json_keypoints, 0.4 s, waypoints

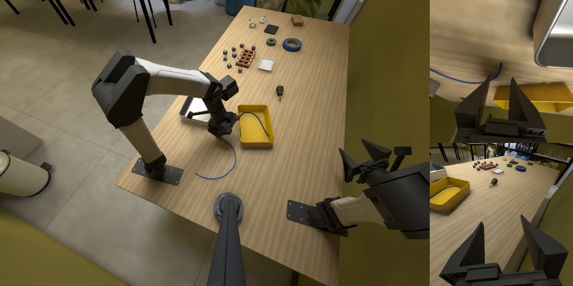R 291 -353 134, 83 44 -34, 54 -79 30, 75. L 279 106 36, -9 -42 -90, 98 -19 0, 40. Camera -96 19 628, 47 14 -87, 28 -96 0
{"right": {"points": [191.9, -405.9, 174.8, 265.9, -315.8, 119.5, 317.1, -390.6, 147.7]}, "left": {"points": [289.6, 156.6, 143.8, 308.8, 100.1, 35.4, 249.6, 111.6, 35.7]}}

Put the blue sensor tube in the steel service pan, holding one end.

{"right": {"points": [191.8, -405.8, 174.8, 265.8, -315.7, 119.4, 317.1, -390.5, 147.6]}, "left": {"points": [281.4, 144.2, 122.4, 298.8, 88.3, 13.4, 239.8, 100.6, 14.4]}}
